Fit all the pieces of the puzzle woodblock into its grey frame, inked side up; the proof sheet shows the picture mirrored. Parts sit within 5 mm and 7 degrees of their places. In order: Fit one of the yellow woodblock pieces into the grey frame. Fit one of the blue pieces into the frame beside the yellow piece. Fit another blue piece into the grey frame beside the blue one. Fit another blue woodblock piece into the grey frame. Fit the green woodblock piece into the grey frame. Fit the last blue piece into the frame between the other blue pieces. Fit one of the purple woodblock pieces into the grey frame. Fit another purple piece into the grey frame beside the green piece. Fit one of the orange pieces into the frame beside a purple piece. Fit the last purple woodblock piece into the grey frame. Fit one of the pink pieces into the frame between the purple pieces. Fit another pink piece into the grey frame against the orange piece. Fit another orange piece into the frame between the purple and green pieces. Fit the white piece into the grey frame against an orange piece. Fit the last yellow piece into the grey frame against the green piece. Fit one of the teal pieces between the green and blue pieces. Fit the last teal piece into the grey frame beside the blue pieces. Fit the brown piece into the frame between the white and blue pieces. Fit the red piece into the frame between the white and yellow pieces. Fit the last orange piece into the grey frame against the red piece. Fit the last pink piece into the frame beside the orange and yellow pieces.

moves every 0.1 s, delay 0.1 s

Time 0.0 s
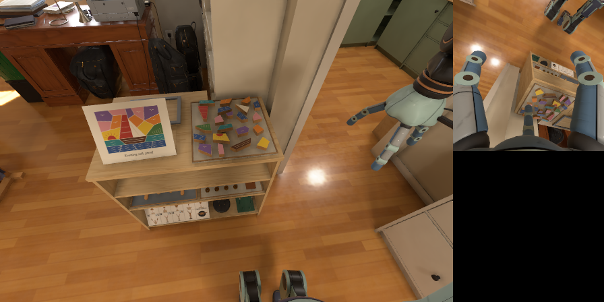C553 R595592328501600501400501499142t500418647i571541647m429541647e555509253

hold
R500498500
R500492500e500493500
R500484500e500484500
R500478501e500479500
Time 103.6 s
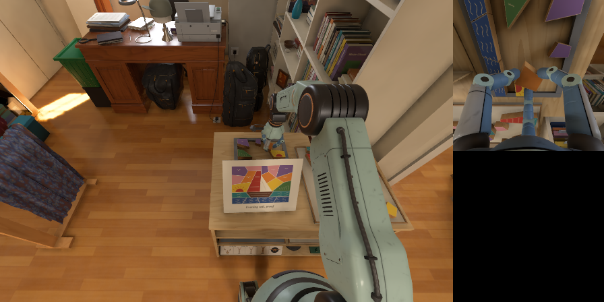C553 R548679397500600500553500585035t500475646i522512647m478512646e550567326

R477505510500506501500
R487509507501503500500
R494507503
hold
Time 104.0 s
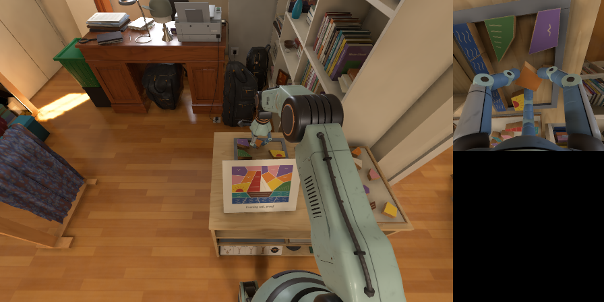C553 R537681402499600500561500579035t500475646i522512647m478512646e544574328

R500500500500500501500
R500500500i490496497
hold
hold
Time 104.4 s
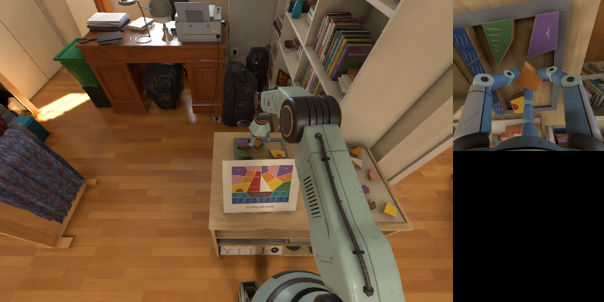C553 R537682402499600501561500579035t500475646i522512647m478512646e544575328

R501502500
R501505500501499500500
R501506500
R500505500
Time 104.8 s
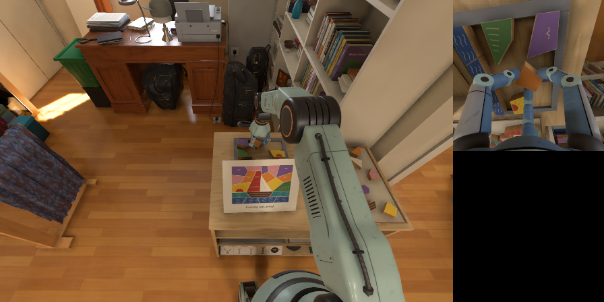C553 R537683402499600501561500579035t500475646i522513647m478512646e544575328

R500506500
R500506500
R500505500
R500505500
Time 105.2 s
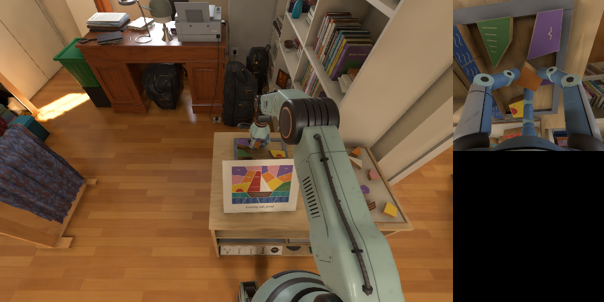C553 R537686402499600501560500580035t500475646i522513647m478512646e544577329

R500506500
R500506500
R500505501
R500503502
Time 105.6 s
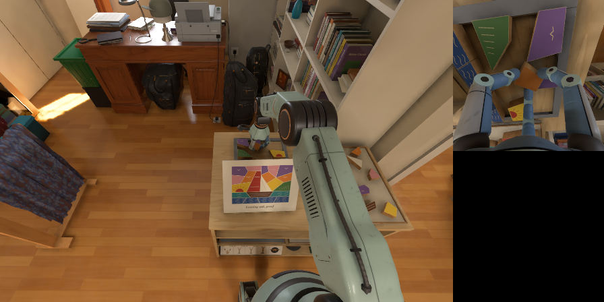C553 R537688402499600501560500580035t500475646i522513647m478512646e544579329

R500502502
R500502501
R500502500
hold
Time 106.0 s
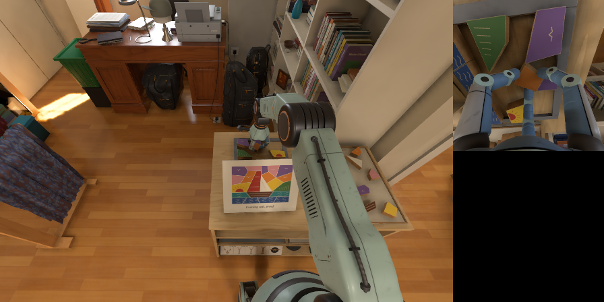C553 R537689403499600501560500580035t500475646i522513647m478512646e544580329

R500501500
hold
hold
R500500501
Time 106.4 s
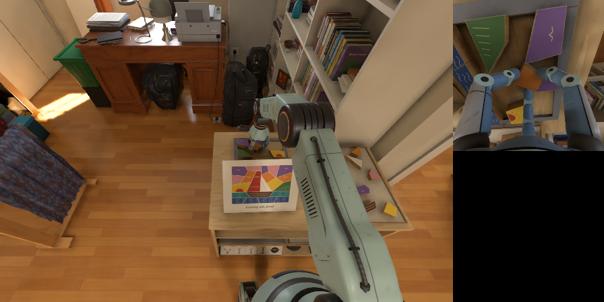C553 R537690403499600502560500580035t500475646i522513647m478512646e544580329

hold
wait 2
Rt500503499i495498498m505498499
Rt500499500i499500500m501500500
Rt500498500i502501500m498501500
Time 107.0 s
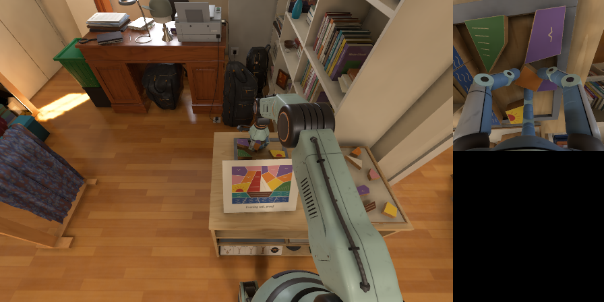C553 R537690403499600502560500580035t500475646i522513647m477512647e544581330

Rt500496500i504502500m496502500
Rt500493500i506504500m494504500
Rt500494500
Ri503502500m497502500
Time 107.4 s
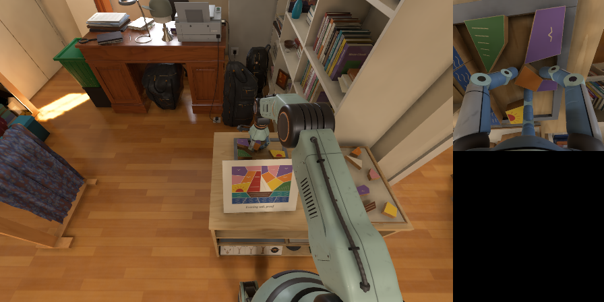C553 R537690403499600502560500580046t500469646i527515647m473515647e544581329

hold
R500499500
hold
R500493500
R501483500
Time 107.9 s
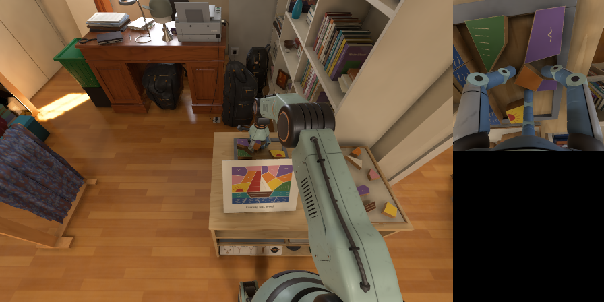C553 R537689403499600502560500580050t500467646i528517647m471516647e544581329

R509479496500504500500
R524483488500511500500
R539489480499518500500
R549495474499523500500
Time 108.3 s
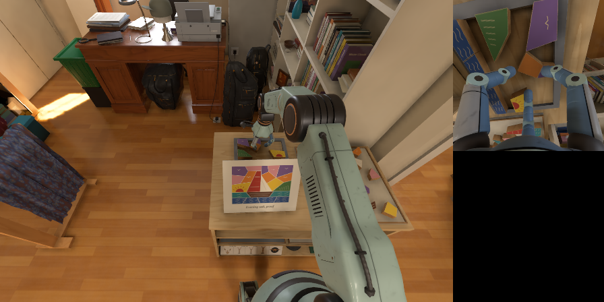C553 R542682401499600502566499575050t500467646i528517647m471516647e547572327

R554498471499526500500
R556499470499526500500
R555500471499526500500
R555500471499526500500
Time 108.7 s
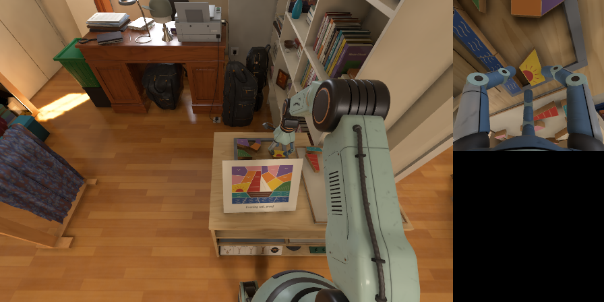C553 R565681389499600501589501545050t500467646i528517647m471516647e559561323

R556500471499526500500
R556500471499526499500
R556500471499526499500
R555500471499526499500
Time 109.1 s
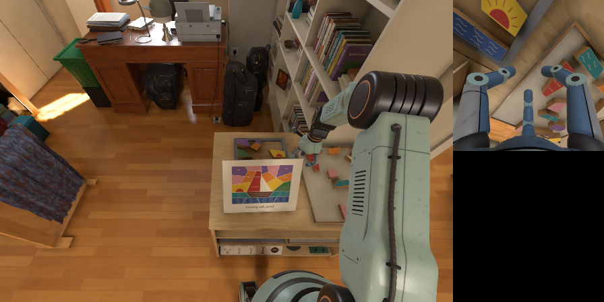C553 R590681376499600501600501507050t500467646i528517647m471516647e573556318

R556500470499527500500
R555500471499526500500
R555500471499526499500
R555500471499526499500
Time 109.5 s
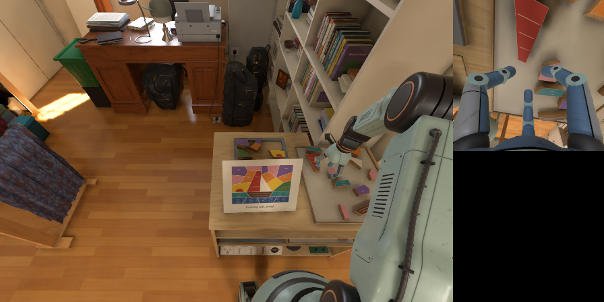C553 R614681363498600501594502467050t500467646i528517647m471516647e587554312

R553500472500525499500
R550501474500523499500
R544501477499520500500
R536501481499517500500
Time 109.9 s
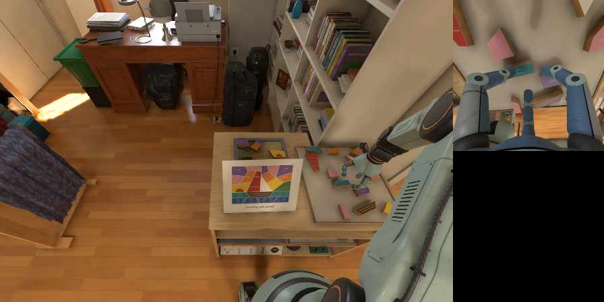C553 R637681350499600501575501434050t500467646i528517647m471516647e599555305

R527504486500513499500
R516510491500507499500
R508510496499503499500
hold
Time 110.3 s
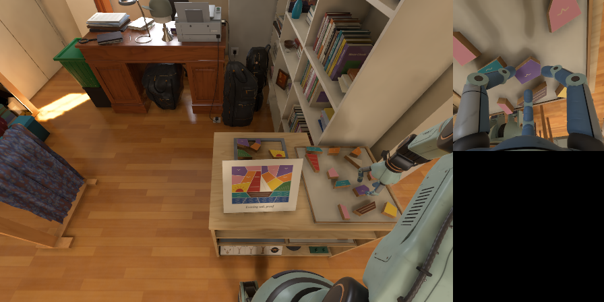C553 R649683343499600501561501421050t500467646i528517647m471516647e607558301

R500501500500500500500
hold
hold
R499505500
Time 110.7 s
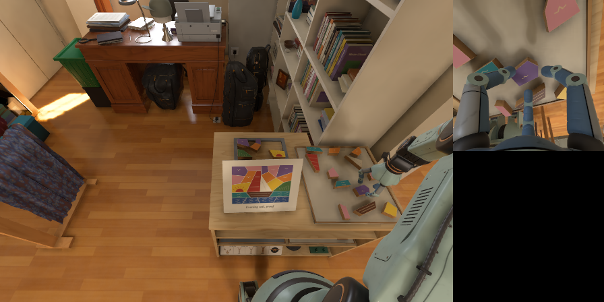C553 R650684343499600500560501420050t500467646i528517647m471516647e607559301

R499509500
R500511500
R500511500
R500510500
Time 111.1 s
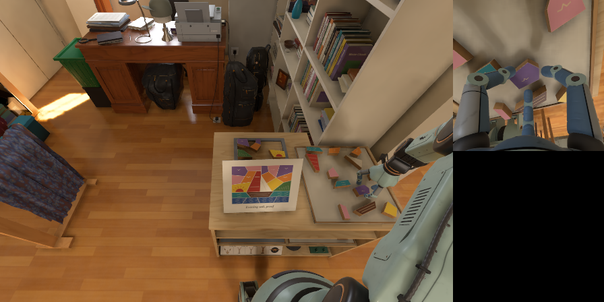C553 R650687343499600500560501420050t500467646i528517647m471516647e608562302

R500507501
hold
hold
R500500499
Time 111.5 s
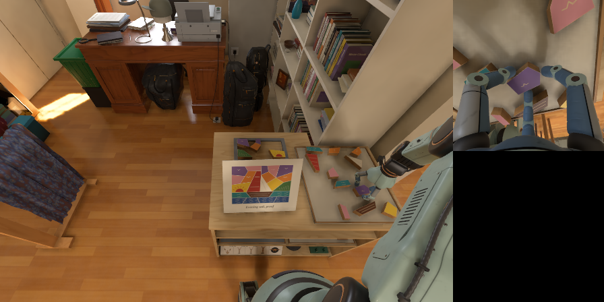C553 R650691343499600500560501420050t500467646i528517647m471516647e609564303

hold
R500500500500501500500t500505500i495497500m505498500
hold
Ri495497500m505497500
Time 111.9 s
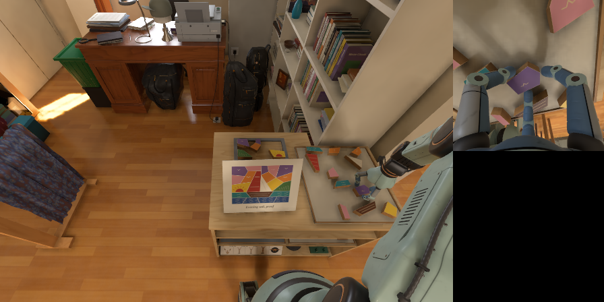C553 R650691343499600500560501420049t500468646i528516647m472516647e609564303

Rt500501500i498499499m502499499
Rt500504498i494496497m506496497
Rt500507498i491494496m509494496
R500499500
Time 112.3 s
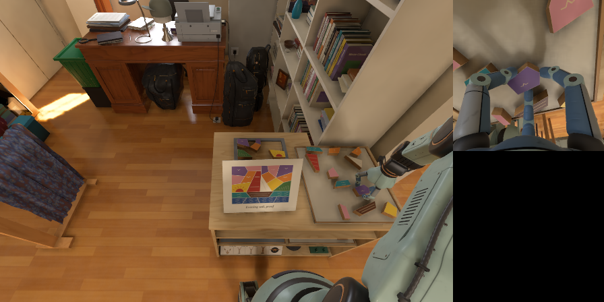C553 R650691343499600500560501420043t500470647i525514646m475515646e609564303

R500490500t500507498m507495498
R498480501500498500500i493496498
R489475508500489500500
R478476517500479500500
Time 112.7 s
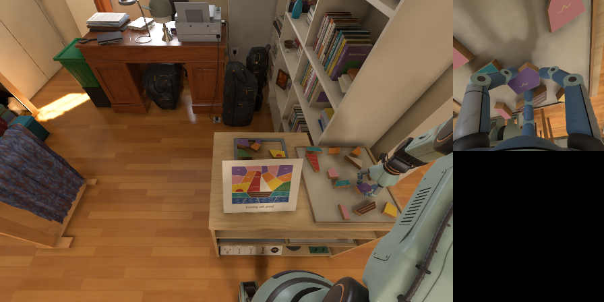C553 R649685344499600501562501422041t500470647i524514646m476514646e607561302

R468485525500469500500
R460494531500461500500
R457499533500458500500
R457500533500458500500i494494497m506494497
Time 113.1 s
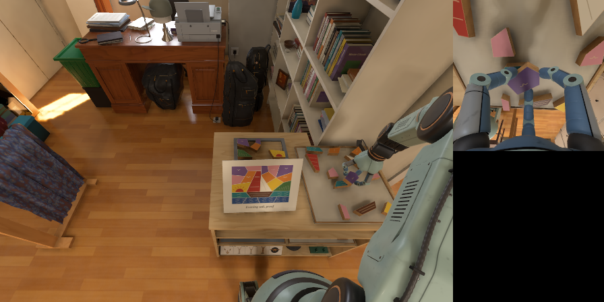C553 R634679355500600500593500462041t500470647i524514646m476515646e598556306

R457500533500458500500
R456500533501458500500
R456500533500458501500
R457500533500458501500
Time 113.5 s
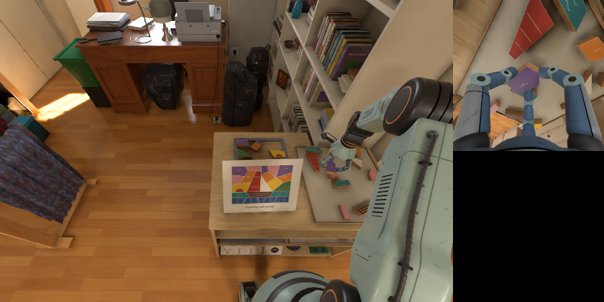C553 R615679370501600500597499526041t500470647i524513646m476514646e587557313

R457500533500458500500
R456500533500457500500
R456501533500457501500
R456500534500457501500
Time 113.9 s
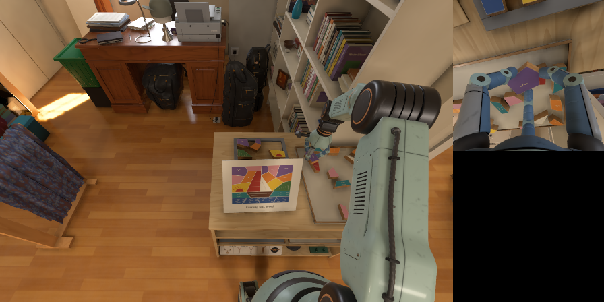C553 R596679385501600500562500579041t500470647i524513646m476514646e576562320

R456500533500458500500
R456500533500458500500
R460501531500461501500
R464501528500465501500i495495498m505494498
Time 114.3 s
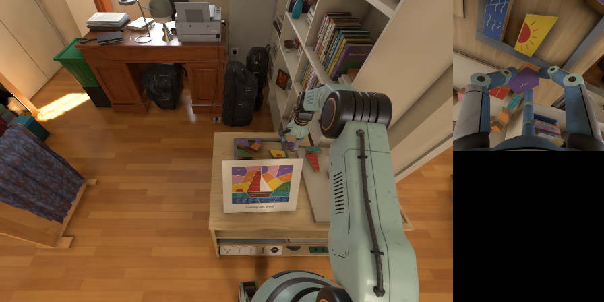C553 R577679399502600499502500600041t500470647i524513646m476514646e565570326

R470500523500471500500
R474501519500475500500
R482506513500483501500
R490509508500490501500
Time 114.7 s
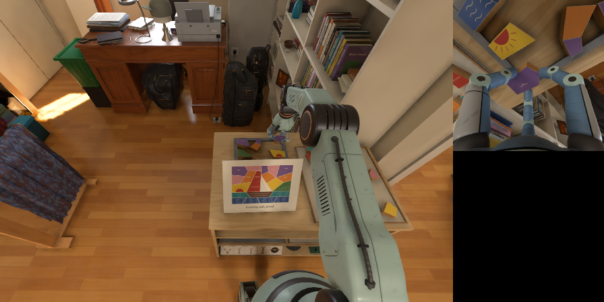C553 R564680409502600499461501592041t500470647i524513646m475514646e558582330

R496506503
R499502501501499500500
hold
hold
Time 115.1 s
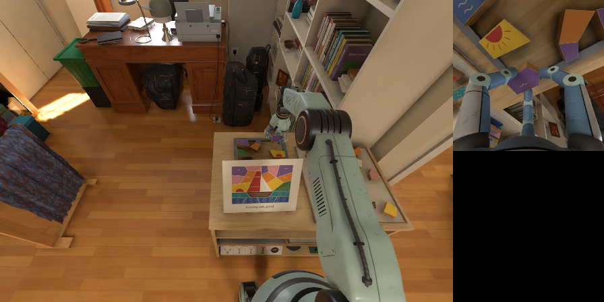C553 R562682410501600500455501589041t500470647i524513646m475514646e556586331

R500501500
R500503500499500499500
R500505501
R500505501
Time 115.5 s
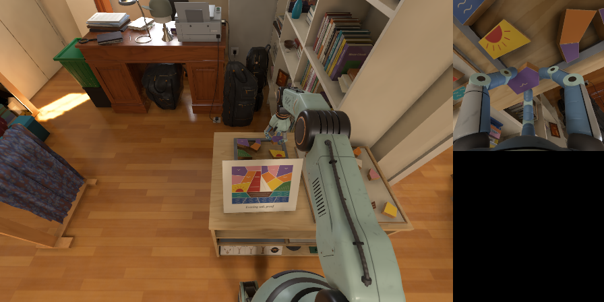C553 R562683410502600499455502589041t500470647i524513646m475514646e556587331

R500505501500499500500t500508497i496495499m505494498
R500506500
R500506500
R500505500
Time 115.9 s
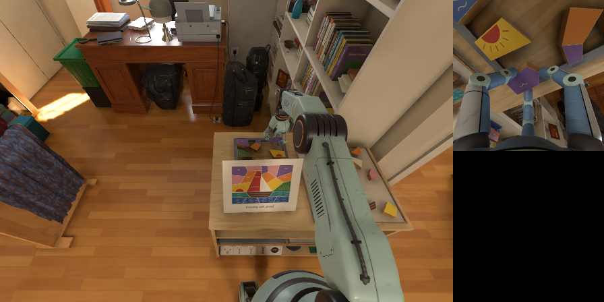C553 R562685411502600499455502589042t500470646i524513647m475514646e556590331

R500505500
R500505500
R500506500
R501505501
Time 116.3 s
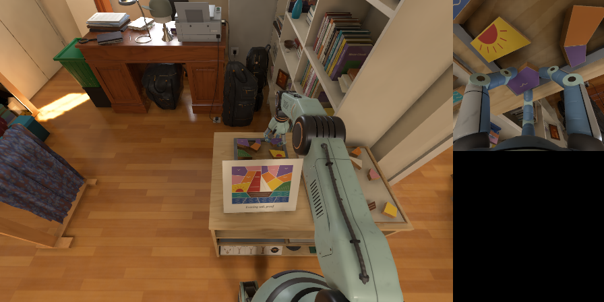C553 R562688411502600499455502589042t500470646i524513647m475514646e556592331

R502504501
R502502502
R501502501
R500502500
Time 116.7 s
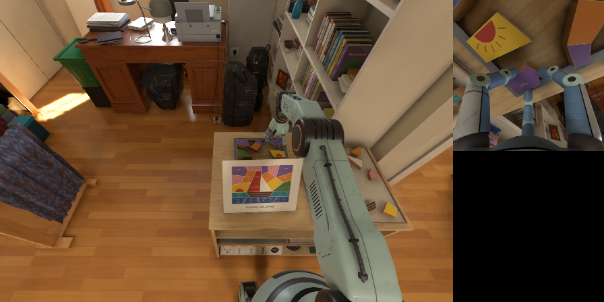C553 R563689411502600499455502589042t500470646i524513647m475514646e556594331

hold
hold
R500501501500501500500
hold
R500500501500501500500
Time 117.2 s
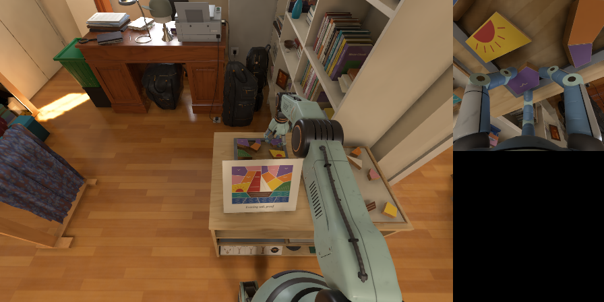C553 R563690411502600499455502589041t500470646i524513647m475514646e557595332

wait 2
Rt500506498i497496498m503496499
Rt500502500i499499500m501499500
Rt500499500i501501500m499501500
Rt500497500i503502500m497502500
hold
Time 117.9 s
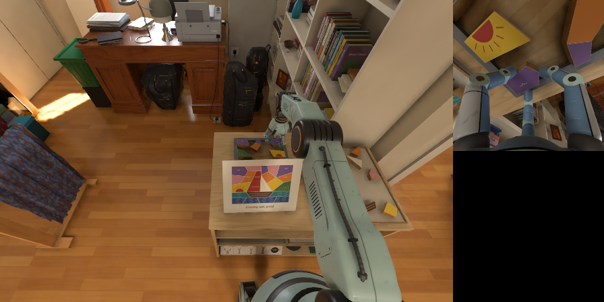C553 R563690412502600499456502590044t500468647i525514647m475514646e557596332

hold
Ri503502500m498501500
R500499500t500501500
R500497500m499501500
R500489499m499501500
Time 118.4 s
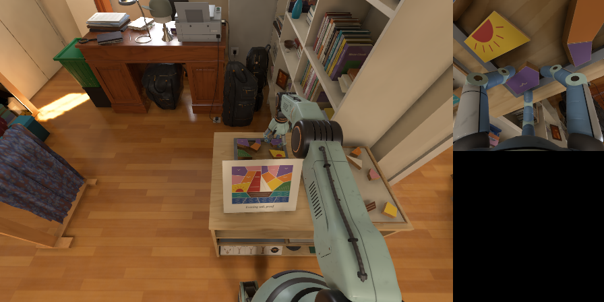C553 R563689412502600499456502590050t500466646i529516647m472516646e557596331

R502481497500499500500
R509480487500495500500
R517484473499491500500t500499500
R525490459499486501500
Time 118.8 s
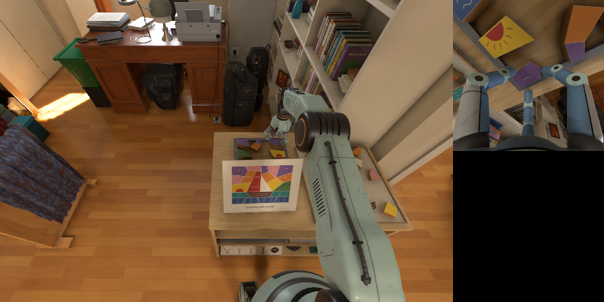C553 R565683409502600499453502588051t500467646i529516647m471517647e558586330

R530496451500483501500
R531499448500482501500
R531500448499482501500
R532500448499482500500
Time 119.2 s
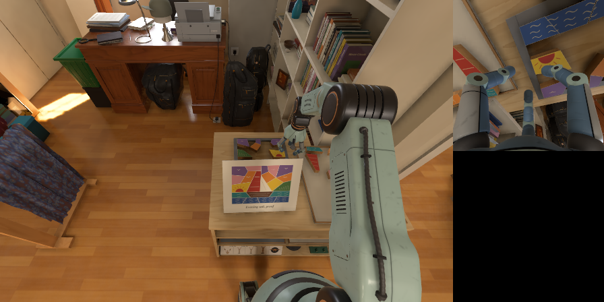C553 R577681389501600500433501574051t500466647i529516647m471517647e564563323

R532500448499482500500
R531499448499482501500
R532499447499482501500
R532500447499482500500
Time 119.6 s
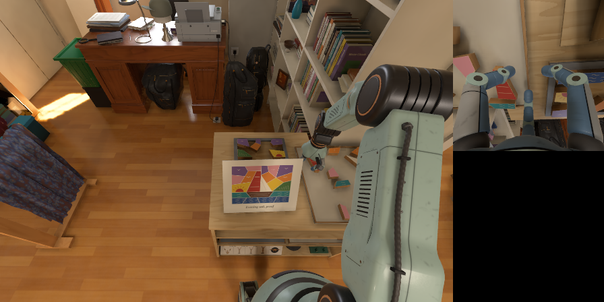C553 R590681366501600501416500554051t500466647i529516647m471517647e573551315

R531500448499482500500
R532500448500482500500
R532500449500482500500
R529499453499484500500
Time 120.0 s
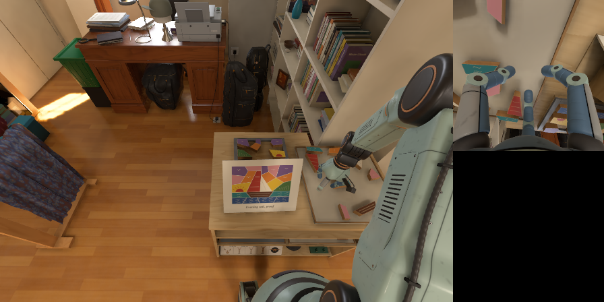C553 R604681343500600501404500529052t500466647i529516647m471517647e583543306

R525500458499485500500
R521501465500487500500
R517503472500490500500
R512508481499493500500
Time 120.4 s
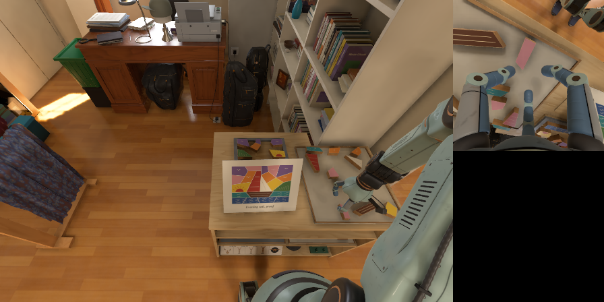C553 R616681324500600501400500506052t500466647i529516647m471517647e592540298

R506512490499496500500
R502508496
hold
hold
